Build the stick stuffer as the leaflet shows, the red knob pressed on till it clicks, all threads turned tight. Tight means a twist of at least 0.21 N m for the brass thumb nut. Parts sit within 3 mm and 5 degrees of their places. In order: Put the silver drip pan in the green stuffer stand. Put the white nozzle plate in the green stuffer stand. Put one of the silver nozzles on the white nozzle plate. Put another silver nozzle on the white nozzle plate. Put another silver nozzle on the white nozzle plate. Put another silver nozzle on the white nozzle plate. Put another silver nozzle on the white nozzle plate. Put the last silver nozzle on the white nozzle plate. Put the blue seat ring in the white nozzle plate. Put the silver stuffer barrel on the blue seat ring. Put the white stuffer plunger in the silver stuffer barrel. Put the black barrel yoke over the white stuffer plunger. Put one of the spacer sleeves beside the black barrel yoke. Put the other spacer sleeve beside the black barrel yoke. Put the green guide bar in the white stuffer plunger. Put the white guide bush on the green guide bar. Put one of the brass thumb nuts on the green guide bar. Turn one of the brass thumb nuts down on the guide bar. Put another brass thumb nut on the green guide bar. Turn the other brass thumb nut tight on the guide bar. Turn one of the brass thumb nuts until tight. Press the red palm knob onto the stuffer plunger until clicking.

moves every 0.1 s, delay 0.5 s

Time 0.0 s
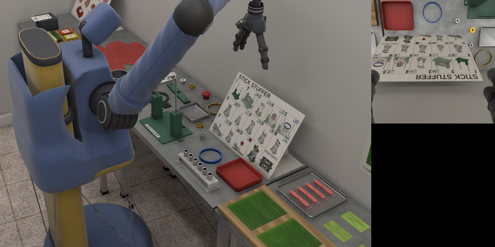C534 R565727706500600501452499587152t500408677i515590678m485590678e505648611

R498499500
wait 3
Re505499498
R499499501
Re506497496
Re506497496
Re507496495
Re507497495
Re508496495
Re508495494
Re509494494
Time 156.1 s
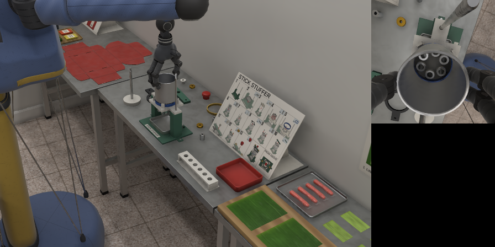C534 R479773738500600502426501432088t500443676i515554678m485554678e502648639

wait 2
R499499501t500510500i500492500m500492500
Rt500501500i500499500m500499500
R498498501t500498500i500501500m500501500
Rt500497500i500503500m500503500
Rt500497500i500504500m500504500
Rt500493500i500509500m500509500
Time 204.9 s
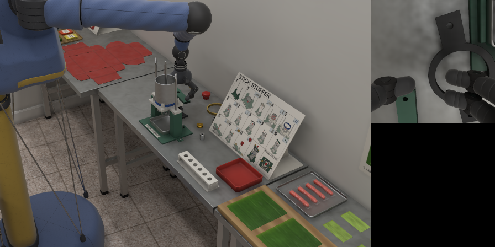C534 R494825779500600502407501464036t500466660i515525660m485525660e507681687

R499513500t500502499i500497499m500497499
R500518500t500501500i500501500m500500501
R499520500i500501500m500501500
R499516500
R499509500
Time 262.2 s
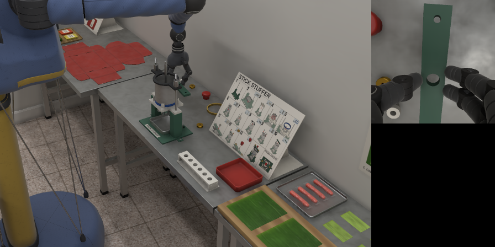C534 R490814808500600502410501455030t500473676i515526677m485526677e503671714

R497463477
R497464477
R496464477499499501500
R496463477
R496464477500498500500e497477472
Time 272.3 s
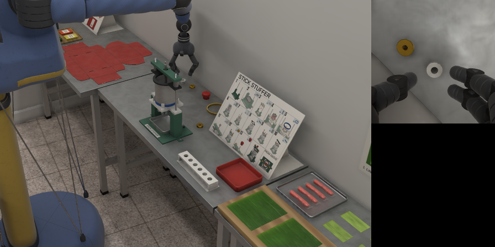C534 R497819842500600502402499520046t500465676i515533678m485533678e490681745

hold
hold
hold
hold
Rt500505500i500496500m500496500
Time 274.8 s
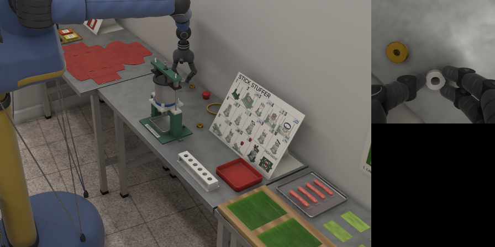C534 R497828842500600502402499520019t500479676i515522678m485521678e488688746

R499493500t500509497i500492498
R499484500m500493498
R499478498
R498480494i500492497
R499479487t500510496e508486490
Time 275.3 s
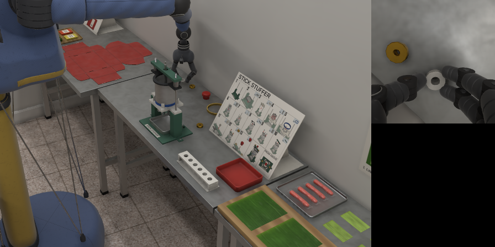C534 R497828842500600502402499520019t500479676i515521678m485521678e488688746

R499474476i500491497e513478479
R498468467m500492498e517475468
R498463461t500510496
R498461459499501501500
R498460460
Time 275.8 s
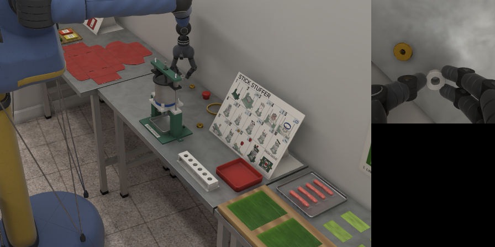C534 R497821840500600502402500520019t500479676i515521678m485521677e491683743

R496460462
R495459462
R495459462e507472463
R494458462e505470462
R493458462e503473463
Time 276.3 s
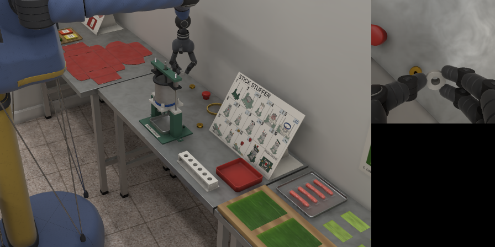C534 R497804822501600502402500521018t500480676i515521678m485521678e500669724

R492458463e502475461
R490459462499501501500e500476462
R488460462
R487462460
R486464459
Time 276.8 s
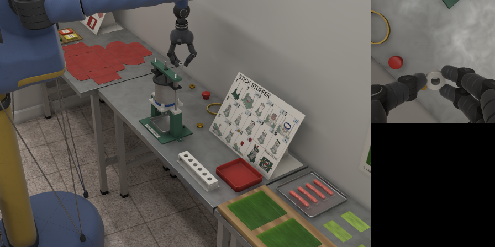C534 R495782801501600502402500521018t500480676i515521678m485521678e505653701

R485467457
R484470455e493483455
R484473454e491484453
R484476452e490490449
R485480452e489495449
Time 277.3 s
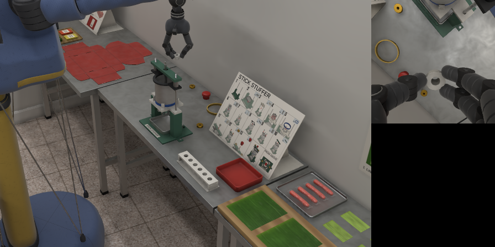C534 R490761780501600503402500522018t500480676i515521678m485521678e505639678

R487483453e487496451
R489489461e487493460
R492494473499501501500e488488473
R495497485e491487486
hold
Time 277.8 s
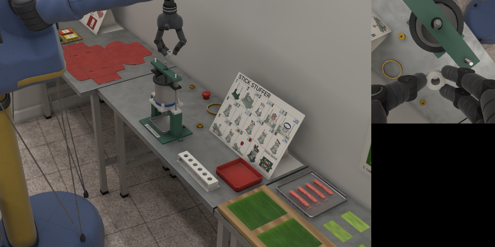C534 R482746755501600502402500522018t500480676i515521678m485521678e500630652

hold
R499499500
hold
hold
hold
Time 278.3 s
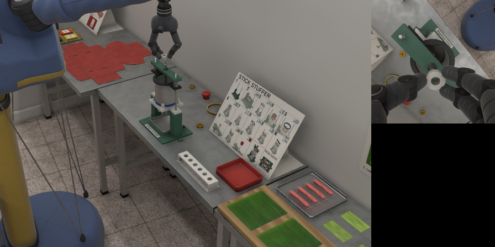C534 R478741737500600502403500522018t500480676i515521678m485521678e494624634

R500501503499499501500
R502505505499499502500
R502506504
R501506502
R500508500
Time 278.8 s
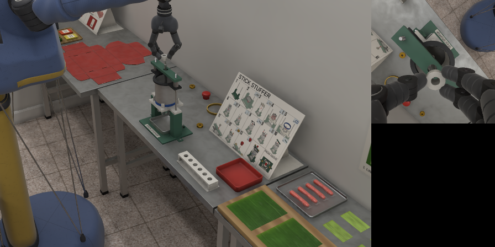C534 R478741736500600502403500522018t500480676i515521678m485521678e494624634

R499512500
R498516500
R499519499500499500500
R499516499e503512498
R498511500e502508498
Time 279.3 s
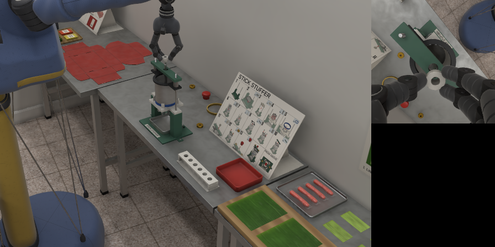C534 R479744738498600501402498522018t500480676i515521678m485521678e495626636

R498505501e501504497
Re500502497
hold
hold
Rt500507498i500493498m500494498
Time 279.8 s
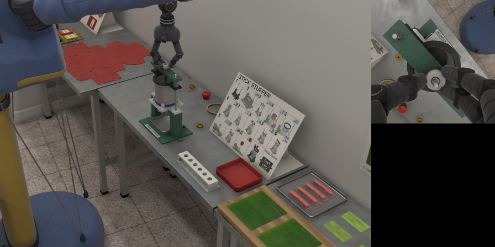C534 R480753737498600500402497521018t500480676i515521678m485521678e497631637

Rt500502499i500497499m500498499
Rt500499500i500501500m500501500
Rt500498500i500502500m500502500
Rt500497500i500503500m500503500
Rt500495500i500504500m500504500
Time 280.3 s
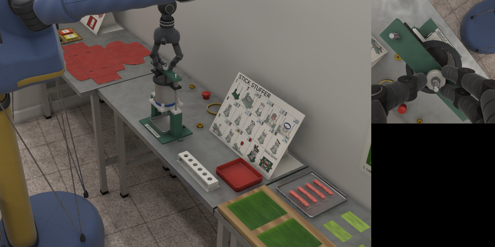C534 R479755737498600501402498521018t500480676i515521678m485521678e497632637

Rt500490501i500507500m500508500
Rt500489501m500506500
Rt500490501i500503500
Rt500496500
Rt500501500
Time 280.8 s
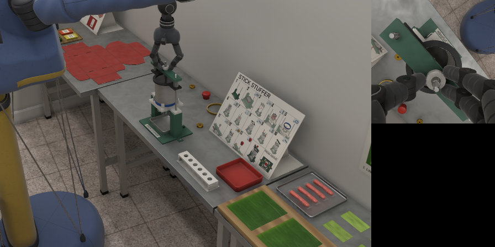C534 R479755737498600501402498521023t500478676i515524678m485523678e497632637

hold
hold
hold
R498488500t500496500i500505500m500506501
R499477501
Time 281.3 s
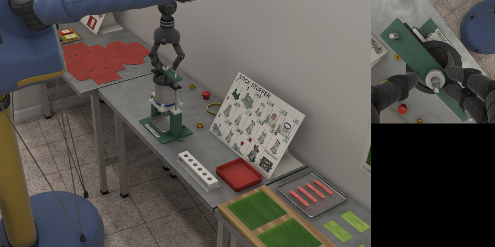C534 R480755737498600501402498521040t500467677i515530678m485530678e497632637

R500474505m500504500
R502478511500498500500
R511484524500495500500e502490517
R520492535500493500500e505492532
R527503541500492500500e508499539
R531512540500490500500
R533521535500489499500
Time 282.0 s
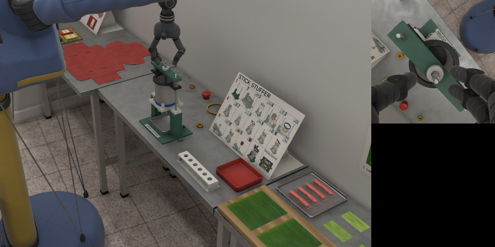C534 R480748738498600501402498521047t500464677i515534678m485535679e496628636

R534528529501488498500
R533534523501488498500e509520526
R532538517501487499500e508521523
R531541512501487498500e508525518
R529544507501487498500e507526516
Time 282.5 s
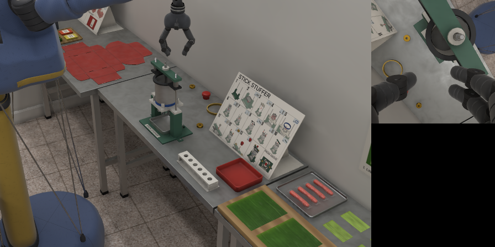C534 R492746755497600500400497507048t500464677i515535678m485535678e499625653

R526547502501486498500e507528510
R524548497501486498500e506528508
R521549491501487498500e505527504
R516550485501487499500
R511548479501487499500
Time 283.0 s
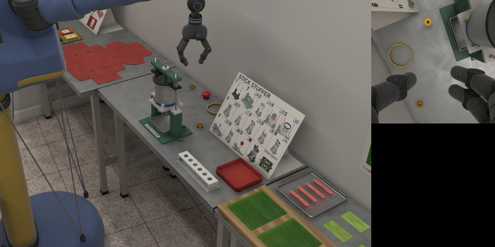C534 R510765767498600500401498484048t500464677i515535678m485535678e504635669

R506547474501488499500e504541478
R499545468501488499500e502540472
R493541462501489499500e500532469
R485533462501491499500e498532461
R481523464501493499500e496526461
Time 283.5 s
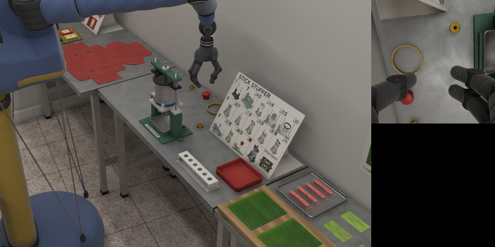C534 R523792765498600500408498460048t500464677i515535678m485535678e507649674

R482517472500495499500e496520472
R488506483500497499500e497513481
R492503492500498500500e498511489
hold
hold
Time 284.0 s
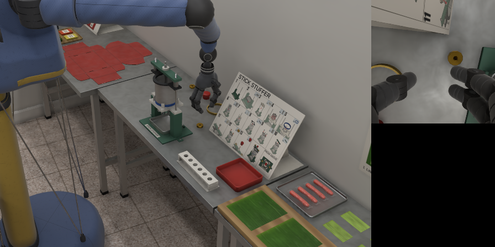C534 R523814748499600501419500442048t500464677i515535678m485535678e507666660

hold
hold
hold
hold
R499505500
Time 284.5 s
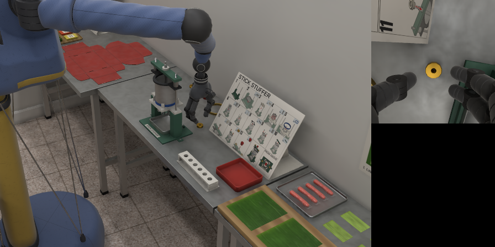C534 R517820739500600501422501437048t500464677i515535678m485535678e505672650

R500512500500501500500
R500518500
R500519500
R499516500
R499510500
R498504500
hold
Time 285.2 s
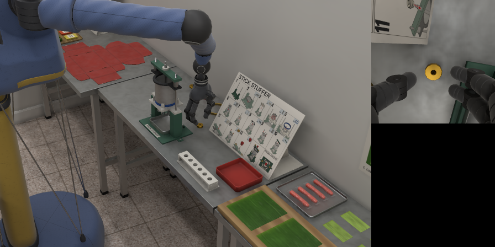C534 R517823739500600501422501438048t500464677i515535678m485535678e506674650

hold
Rt500505500i500495500m500495500
hold
Rt500505500i500495500m500495500
Rt500505500i500495500m500495500
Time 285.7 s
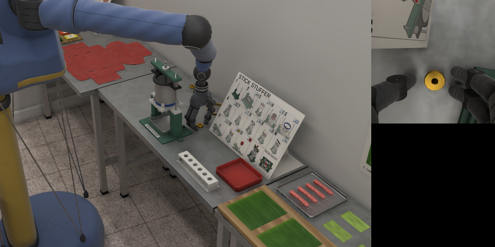C534 R518830739500600501422501438048t500464676i515535678m485535678e506679652

Rt500505500i500495500m500495500
Rt500505500i500495500m500495500
Rt500505500i500495500m500495500
Rt500505500i500495500m500495500
Rt500505500i500495500m500495500
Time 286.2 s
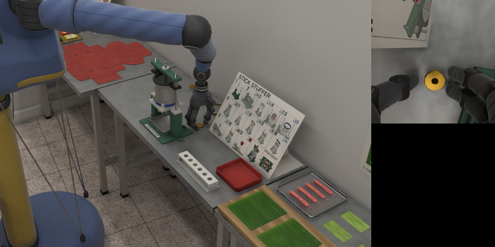C534 R518830739500600501422501438039t500468677i515530678m485530678e506679652

Rt500505500i500495500m500495500
Rt500499500i500499500m500499500
Rt500504498i500497499m500497499
Rt500509497i500494498m500494498
Rt500513496i500492497m500492497
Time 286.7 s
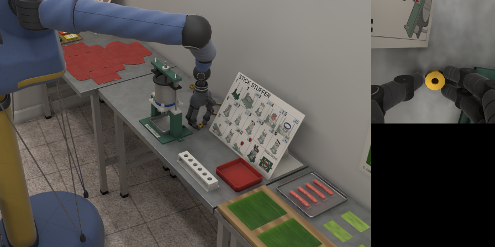C534 R518830739500600501422501438025t500475677i515523678m485523678e506679652

hold
Ri500491497m500491497
hold
hold
R499490500
R499479500
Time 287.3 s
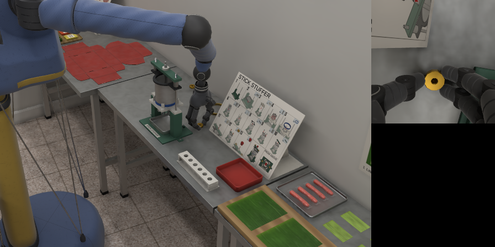C534 R518830739500600501422501438021t500477676i515521678m485521678e506679652

R502473502500497500500
R503471503500492500500e501482501
R504462506500484500500e501473501
R504452508500477500500e500467502
R499447509500472501500e499464502
R493445509499468501500e498461501
R488446508499466500500e497463502
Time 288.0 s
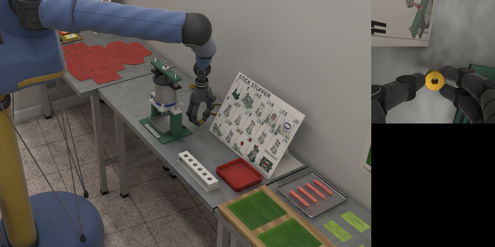C534 R518823739500600502423501437021t500478676i515521678m485521678e505675650

R485449508499465500500e496464502
R482453508500464500500e495466502
R479454508500464501500
R476456507499465501500
R474458507499465501500
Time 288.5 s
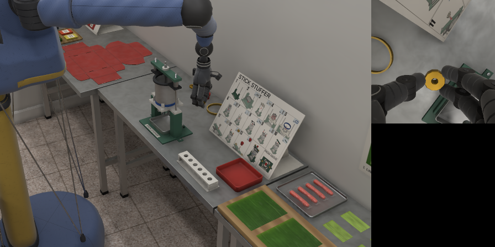C534 R519799743500600502458502409021t500478676i515521678m485521678e505656650

R471460508500464500500e492470503
R469461508500464500500
R466462508499465501500
R462463508499465501500
R457466510500466501500e491473507
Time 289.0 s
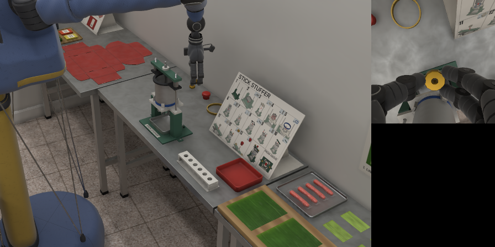C534 R509774747500600502523502403021t500478676i515521678m485521678e502637650

R454470510500467501500
R453478511499471501500
R455487510499476501500
R466497508500483501500
R478503505500490501500
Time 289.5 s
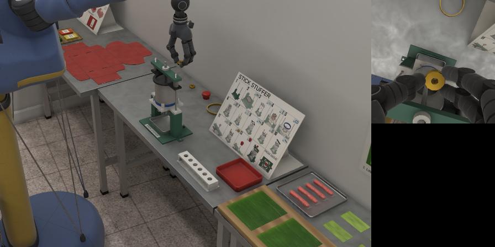C534 R492754750501600502579500438021t500478676i515521678m485521678e497621652

R489504502500496501500
hold
hold
hold
R496504501
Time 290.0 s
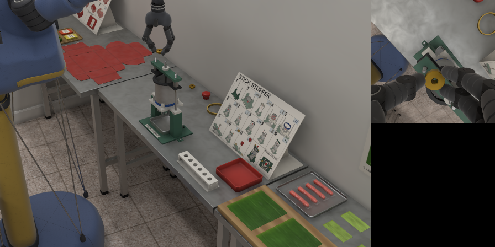C534 R469744755501600501599500483021t500478676i515521678m485521678e494611660

R494509502500499499500
R496509502e503505505
R498507501e502503502
R498506500
R498506500
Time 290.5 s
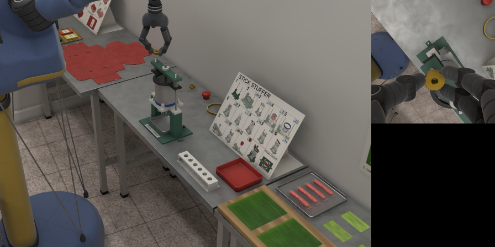C534 R467746755500600501599501487021t500478676i515521678m485521678e495612661

R498507501
R498507501
hold
R498500501
hold
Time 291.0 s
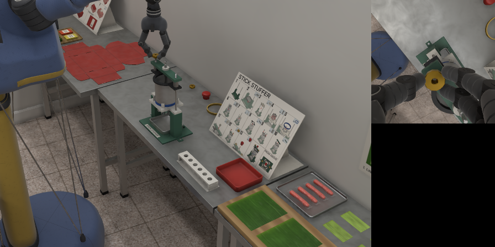C534 R466750755500600501599500488021t500478676i515521678m485521678e496614664

hold
R498499502500514500500t500512496i500490497m500490497
R498499502500529500500
R499498502500540500500i500489497m500489497e501505497
R499499502500545500500
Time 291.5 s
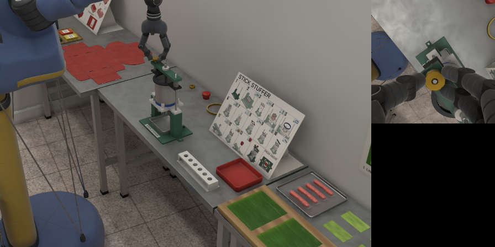C534 R466754755500600501599500488021t500478676i515521678m485521678e497616665

R499499502500547500500
R499499502500548500500e502507497
R499499502500548500500
R499499502500548499500e502505498
R499499501500548499500
